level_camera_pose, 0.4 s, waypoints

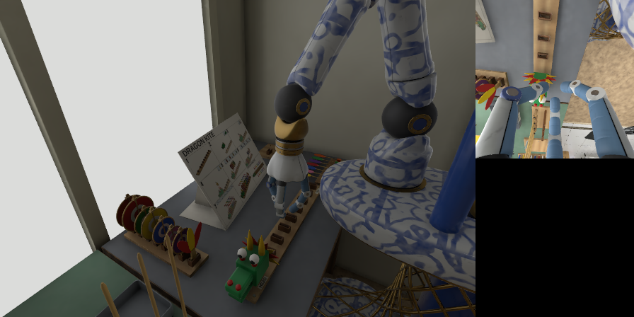R 98 387 477, -2 100 -6, 57 -3 -82, 23, tips 0 -19 146, 17 10 146, -17 10 146. Base. Camera 592, -2 46 89, 100 4 0
R525597369498600494557497418023t500500500i500500500m500500500 B500500500

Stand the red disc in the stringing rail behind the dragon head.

R524597369498600494557497418023 B481568521
